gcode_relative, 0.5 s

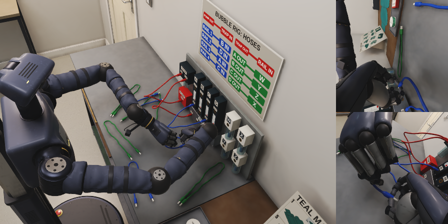R 608 -115 69, -16 0 -99, 0 100 0, 0, tips 19 36 106, 19 55 108, 7 45 62, -10 43 56, -22 41 51. L 556 -98 118, 73 0 -68, 0 100 0, 12, tips 15 -28 124, 15 -65 125, 7 -44 74, -10 -40 66, -21 -39 60. Base. Camera 170 -858 1157, 30 64 -71, 90 -43 0

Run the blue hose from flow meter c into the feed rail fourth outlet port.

T2 G91 G1 X15.5 Y-13.2 Z-14.1 A0.0 B-1.3 C-0.5 S11.8
